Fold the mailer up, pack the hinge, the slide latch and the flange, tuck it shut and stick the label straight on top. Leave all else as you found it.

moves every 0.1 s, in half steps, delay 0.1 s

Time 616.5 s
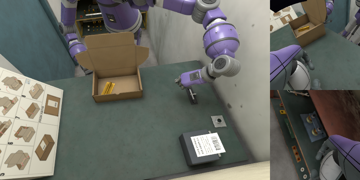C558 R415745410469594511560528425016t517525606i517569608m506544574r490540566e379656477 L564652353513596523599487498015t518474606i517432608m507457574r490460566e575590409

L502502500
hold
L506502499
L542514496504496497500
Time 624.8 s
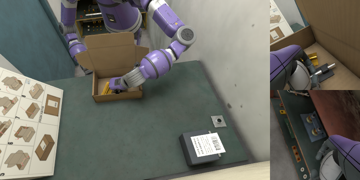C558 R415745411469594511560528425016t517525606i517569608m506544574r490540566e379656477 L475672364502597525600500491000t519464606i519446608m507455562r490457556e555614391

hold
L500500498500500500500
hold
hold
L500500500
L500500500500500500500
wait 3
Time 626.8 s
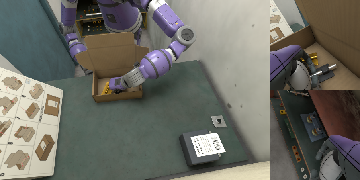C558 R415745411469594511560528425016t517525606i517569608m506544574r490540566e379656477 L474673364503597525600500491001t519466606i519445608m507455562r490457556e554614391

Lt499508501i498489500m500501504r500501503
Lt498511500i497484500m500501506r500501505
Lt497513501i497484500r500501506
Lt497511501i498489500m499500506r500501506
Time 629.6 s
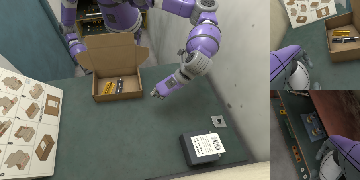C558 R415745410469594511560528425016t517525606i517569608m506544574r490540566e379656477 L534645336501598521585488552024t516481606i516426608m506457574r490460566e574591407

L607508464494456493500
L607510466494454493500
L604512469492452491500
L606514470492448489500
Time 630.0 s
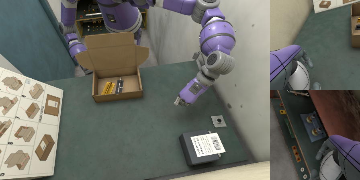C558 R415745411469594511560528425016t517525606i517569608m506544574r490540566e379656477 L556647328499598518564487576024t516481606i516426608m506457574r490460566e575589410

L587514476492456491500
L548508486495476495500
hold
hold
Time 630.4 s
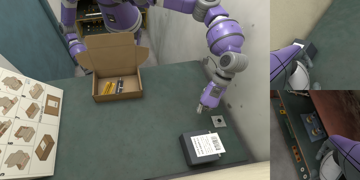C558 R415745410469594511560528425016t517525606i517569608m506544574r490540566e379656477 L570649324500599513543488590024t516481606i516426608m506457574r490460566e576588411

hold
hold
L537506492497478495500
L574514485494456491500
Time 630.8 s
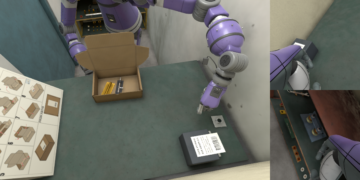C558 R415745410469594511560528425016t517525606i517569608m506544574r490540566e379656477 L571649324500599513542488590024t516481606i516426608m506457574r490460566e576588411

L594520481492444489500
L589522484491444487500
L585524485491444486500
L579524488491448486500
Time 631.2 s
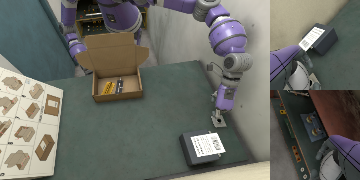C558 R415745410469594511560528425016t517525606i517569608m506544574r490540566e379656477 L589653320504600508504491600024t516481606i516426608m506457574r490460566e576589411

L549518492494466491500
hold
L502502500
hold
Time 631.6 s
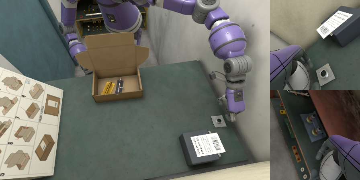C558 R415745410469594511560528425016t517525606i517569608m506544574r490540566e379656477 L598655318507600506484495599024t516481606i516426608m506457574r490460566e575590410

L502504498
L503530485496502501500
L506556470494504501500
L506570470494504501500
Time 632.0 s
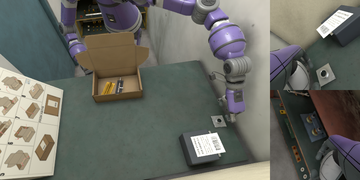C558 R415745411469594511560528425016t517525606i517569608m506544574r490540566e379656477 L598659317507600505485497599024t516481606i516426608m506457574r490460566e573595407

L503566477496504501500
L502556489
L502540498
L502522500
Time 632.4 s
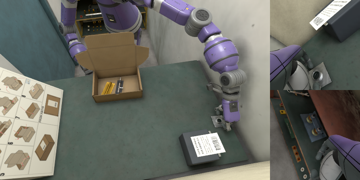C558 R415745410469594511560528425016t517525606i517569608m506544574r490540566e379656477 L599672313506600502487498599024t516481606i516426608m506457574r490460566e569603402

hold
Li500499501
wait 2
L500506502i499498502
L500508502t501498500i500501501
Lt501496500i500504501
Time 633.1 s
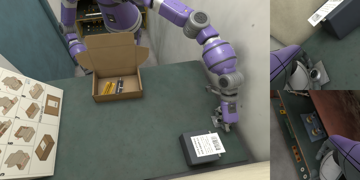C558 R415745411469594511560528425016t517525606i517569608m506544574r490540566e379656477 L599673312507600501487500599023t516481606i517427606m506457574r490460566e568604402

hold
L498508502i500504501
Lt500497500i500504501
L498508502
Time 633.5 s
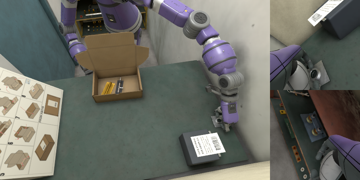C558 R415745411469594511560528425016t517525606i517569608m506544574r490540566e379656477 L599673312507600501487500599017t517477606i517432606m506457574r490460566e568604402

L498510502t500497501i500503502
Lt501497501i500503502
Lt501497500i500499501
Lt501501500i500499501
L498510502t500498499i500504499m500500499r500500499
Lt501494498i501508498m500500497r500500497
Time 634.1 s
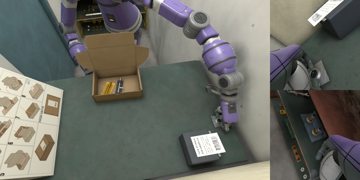C558 R415745411469594511560528425016t517525606i517569608m506544574r490540566e379656477 L599673312507600501487500599013t517474606i518434606m507457573r490460565e568604402

Lt501491497i502510497
Lt501491497m500500497r500500497
Lt501490497i502510497m500500497r500500497
Lm500500497
Lm500500497r500500497
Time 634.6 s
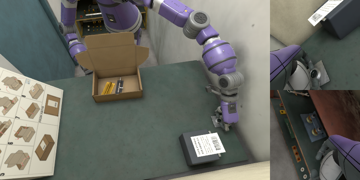C558 R415745411469594511560528425016t517525606i517569608m506544574r490540566e379656477 L599673312507600501487500599012t517472606i518434606m507457569r490459561e568604402

L500500500500500500500m500500497r500499497
L500498500
L498492502502500500500m500500497r500499497
L496478503
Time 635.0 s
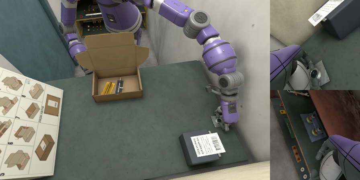C558 R415745410469594511560528425016t517525606i517569608m506544574r490540566e379656477 L599673312507600501486500599011t517472606i518434607m507457566r490459558e569603402

L493460504502504502500
L468444513502516502500m500499499r500499499
L433436524505530503500
L413438534507540505500
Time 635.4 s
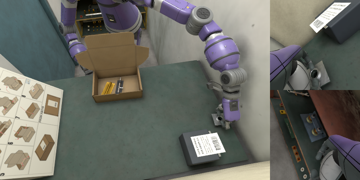C558 R415745410469594511560529425016t517525606i517569608m506544574r490540566e379656477 L595664314507600502494498600012t517472606i518435607m507456564r490458556e574595407

L408442537507542505500
L406448538507544505500
L400450539509546504500
L397456537509546504500
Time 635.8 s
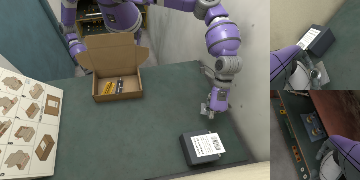C558 R415745410469594511560528425016t517525606i517569608m506544574r490540566e379656477 L576653322506600506523493597012t517472606i518435607m507456563r490457556e577583414

L403462536509544502500
L438478525507528503500
L475492509502512502500
L496498501
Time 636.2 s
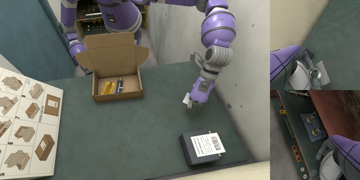C558 R415745410469594511560528425016t517525606i517569608m506544574r490540566e379656477 L560647328507599509546489588012t517472606i518434607m507456563r490457556e578580416

hold
L493496504502504502500
L458490515504518501500
L420482529506536501500
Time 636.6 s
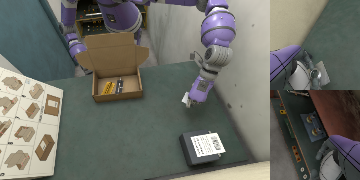C558 R415745410469594511560528425016t517525606i517569608m506544574r490540566e379656477 L559647329506599509548489587012t517472606i518434607m507456563r490457556e578580416

L396478540508546498500
L390482541510550498500
L392488540510550498500
L394492540508548498500
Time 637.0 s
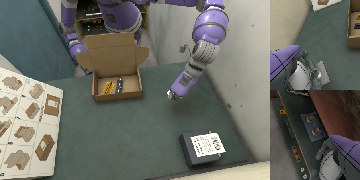C558 R415745411469594511560528425016t517525606i517569608m506544574r490540566e379656477 L539643337511599512573484567012t517472606i518434607m507456563r490457556e577583414

L392492542508548498500
L390494543509550496500
L392498540509550496500e466560444
L392500540507548494500
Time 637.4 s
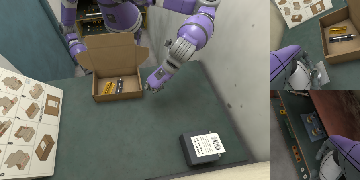C558 R415745411469594511560529425016t517525606i517569608m506544574r490540566e379656477 L517642346518598512591479536012t517472606i518434607m507456563r490457556e572594405

L394498540505548495500
L391502545507550494500
L398512541505546495500
L412522538505540495500
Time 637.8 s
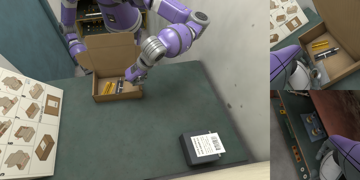C558 R415745410469594511560529425016t517525606i517569608m506544574r490540566e379656477 L496642355526596509596474503012t517472606i518434607m507456563r490457556e561605393

L446520525503524495500
L480508510
hold
L502500500500500502500
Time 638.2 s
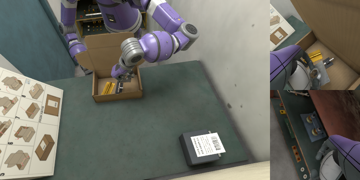C558 R415745410469594511560528425016t517525606i517569608m506544574r490540566e379656477 L487645359530595506595471489012t517472606i518434607m507456563r490457556e555609389

hold
hold
L500544508
L503588514
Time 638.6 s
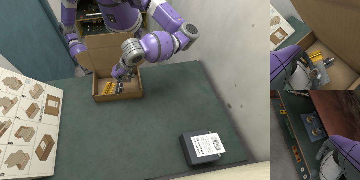C558 R415745410469594511560528425016t517525606i517569608m506544574r490540566e379656477 L487645359529596506595472489012t517472606i518434607m507456563r490457556e556610389

L507612513
L509600504
L507580503
L505554503
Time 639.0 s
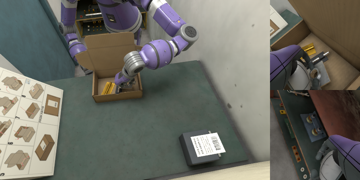C558 R415745410469594511560528425016t517525606i517569608m506544574r490540566e379656477 L488667361529595507595472488012t517472606i518434607m507456563r490457556e557616394

L502524502
hold
hold
L500500498500500500500
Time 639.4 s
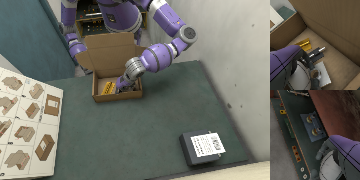C558 R415745411469594511560528425016t517525606i517569608m506544574r490540566e379656477 L488671361528596506596473488012t517473607i518435606m507456563r490457556e557616394

hold
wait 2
L500500500500500500500
hold
hold
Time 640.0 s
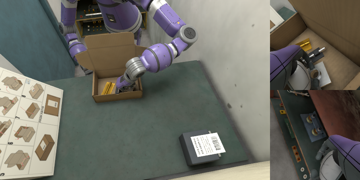C558 R415745411469594511560528425016t517525606i517569608m506544574r490540566e379656477 L488671361527596506596473488012t517473607i518435607m507456563r490457556e558616395

hold
L500500500500500500500
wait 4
L500502500t501495498i500506498
L502506500499500496500t500499500i500501500
L502508500t500501500i500499500
Lt500502499i500498500
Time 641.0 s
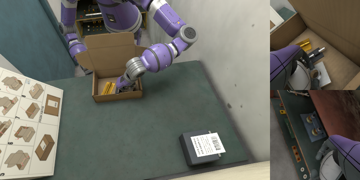C558 R415745411469594511560528425016t517525606i517569608m506544574r490540566e379656477 L488671361528596506595473488013t517473607i518435606m507456563r490457556e557616395

Lt500502500i500497501
Lt500503499i500496501
Lt499505500i498491502m500501504r500501503
Li498490502m500500506r500501505
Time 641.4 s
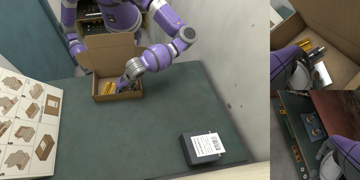C558 R415745411469594511560528425016t517525606i517569608m506544574r490540566e379656477 L489671361528596506595472488016t517476607i519434606m507456564r490457556e557616395

Li497489503m500501507r500501506
Lt500501500i497489503m500500506r500501506
Li497489503m500500505r500501505
hold
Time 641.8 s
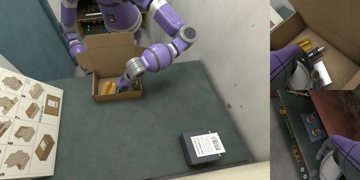C558 R415745411469594511560528425016t517525606i517569608m506544574r490540566e379656477 L489671361528596506595473488022t516480607i517429606m507457572r490459563e558616395

Li497490504
L500506500r500500501
L498490498
L494460499i498493504
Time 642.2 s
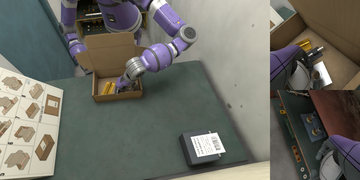C558 R415745411469594511560528425016t517525606i517569608m506544574r490540566e379656477 L489670361528596506596473488024t516480607i516425607m507456574r490459566e558616394

L491430498
L493414495i500504499
L495414495i501507498
L497416495i501507498
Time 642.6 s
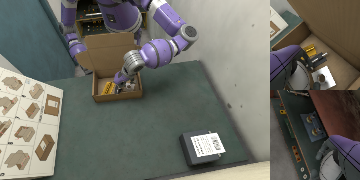C558 R415745410469594511560528425016t517525606i517569608m506544574r490540566e379656477 L487656360529596505595472488026t516480607i515421610m507456574r490459566e557612391

L497430496
L500460498
hold
Li500500499
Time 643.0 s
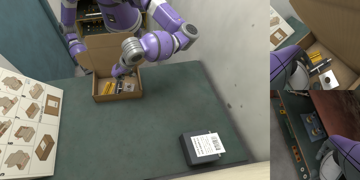C558 R415745410469594511560528425016t517525606i517569608m506544574r490540566e379656477 L487645360529596505595472488023t516480607i516426608m507456574r490459566e556610389

hold
hold
L498500498500498502500
L495498495499496504500
L493498493498494509500e499514504
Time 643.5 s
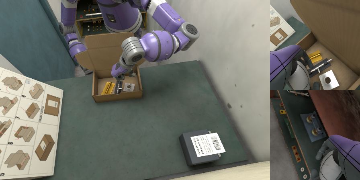C558 R415745410469594511560528425016t517525606i517569608m506544574r490540566e379656477 L486645359527596506596473489023t516480607i516426607m507456574r490459566e556610389

L490496490497492513500e498524511
L489496488495488515500e499530515
L492492481493484518500e502530518
L496494480494482522500e502536522
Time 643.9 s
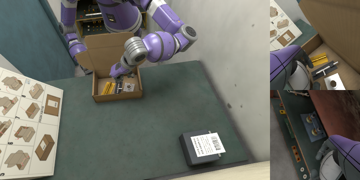C558 R415745410469594511560528425016t517525606i517569608m506544574r490540566e379656477 L484644357517598505599483498023t516480607i516426607m507456574r490459566e556615392

L501492475495478524500e504540528
L513492473495474524500e505542536
L524492469493468524500e506544542
L536494468492466522500e510542549
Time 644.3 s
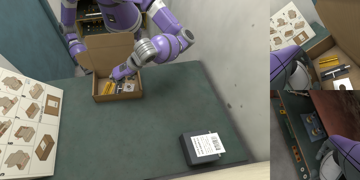C558 R415745410469594511560528425016t517525606i517569608m506544574r490540566e379656477 L485642351499600502599501516023t516480607i516426607m507456574r490459566e557624399

L551496469494464520500e511540553
L563496471493462518500e514534556
L574500473493460516500e514532560
L583502477493460514500e514526560
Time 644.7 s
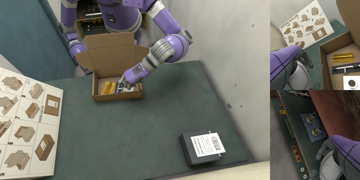C558 R415745410469594511560528425016t517525606i517569608m506544574r490540566e379656477 L497641344485599495590515542023t516480607i516426607m507456574r490459566e560631410

L590500482494460509500e514520560
L591502487495462505500e516514558
L587500495495466503500e513510553
L581502498494470501500e512508549
